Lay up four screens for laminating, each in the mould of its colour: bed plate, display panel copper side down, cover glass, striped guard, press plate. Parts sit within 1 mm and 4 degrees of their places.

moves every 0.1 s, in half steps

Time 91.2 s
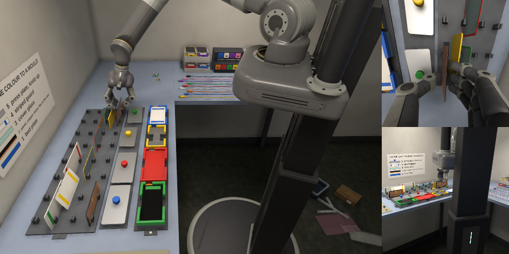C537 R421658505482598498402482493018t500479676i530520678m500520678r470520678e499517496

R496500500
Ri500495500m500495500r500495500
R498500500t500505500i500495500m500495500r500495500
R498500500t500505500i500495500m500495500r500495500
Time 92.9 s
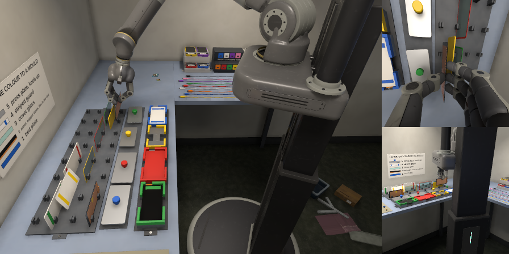C537 R421648503475597498403475493000t500489675i530509678m500509678r470509677e503507496

R549490427498500524500
R554506416498500524500
R552508418498500522500
R552508418496500522500e463474427
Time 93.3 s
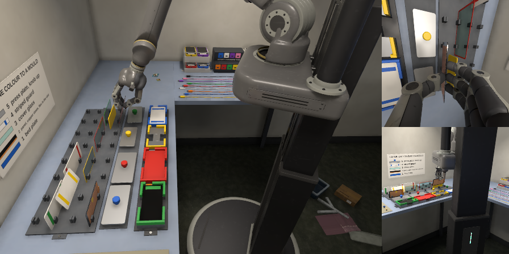C537 R431647488460592497409460493000t500489675i530509678m500509678r470509677e500494484

R554508418496500524500e466490441
R558510416498500526500e469508458
R559510412500500528500
R557512410500500528500
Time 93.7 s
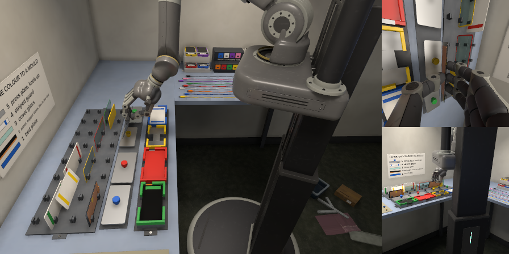C537 R444649467442581496419441495000t500489675i530509678m500509678r470509677e493495474

R557512412498500526500
R559512412498498526500
R557510410498498528500
R555510412498500528500
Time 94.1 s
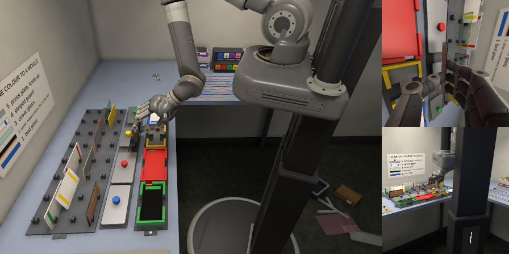C537 R457651448427568495432427495000t500489675i530509678m500509678r470509677e487511477

R552512416498500526500
R552514424496498522500
R551516432497498520500
R552516442497500518500
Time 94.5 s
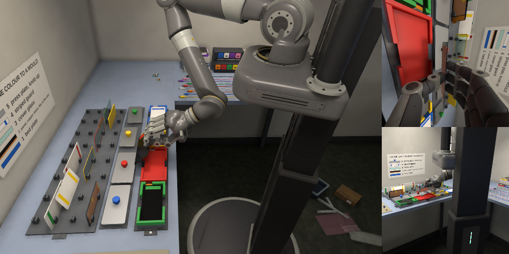C537 R469654431417556494444417496000t500489675i530509678m500509678r470509677e486540485

R550516451499500514500
R541514461499500510500
R530512472
R519508483498500504500
